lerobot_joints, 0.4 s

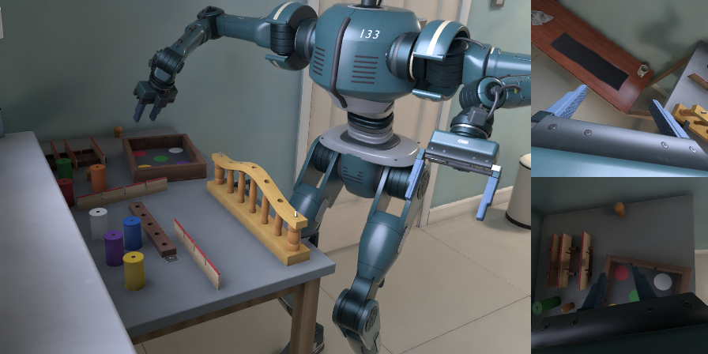R joints 87 98 -102 123 53 -89 -52, 309 -538 124, 5 -52 -85, -99 12 -12, 43. L joints 71 100 -74 135 60 -58 -129, 404 391 205, 63 6 -78, 9 -100 -1, 110. Torso joints 358. Base. Camera 1214 630 586, -72 -56 -41, -63 77 5
{"right_j1.pos": 87.0, "right_j2.pos": 97.7, "right_j3.pos": -101.9, "right_j4.pos": 122.5, "right_j5.pos": 53.1, "right_j6.pos": -89.5, "right_j7.pos": -52.2, "right_grip.pos": 39, "left_j1.pos": 70.6, "left_j2.pos": 99.8, "left_j3.pos": -73.9, "left_j4.pos": 135.4, "left_j5.pos": 60.4, "left_j6.pos": -58.1, "left_j7.pos": -129.0, "left_grip.pos": 100, "t1.pos": 358.3, "forward.pos": 0.0, "left.pos": 0.0, "turn_left.pos": 0.0}

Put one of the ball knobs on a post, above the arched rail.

{"right_j1.pos": 86.4, "right_j2.pos": 101.1, "right_j3.pos": -103.5, "right_j4.pos": 108.8, "right_j5.pos": 48.9, "right_j6.pos": -82.2, "right_j7.pos": -67.3, "right_grip.pos": 39, "left_j1.pos": 70.6, "left_j2.pos": 99.8, "left_j3.pos": -73.9, "left_j4.pos": 135.4, "left_j5.pos": 60.4, "left_j6.pos": -58.1, "left_j7.pos": -129.0, "left_grip.pos": 100, "t1.pos": 358.3, "forward.pos": -0.2, "left.pos": 0.0, "turn_left.pos": 0.0}
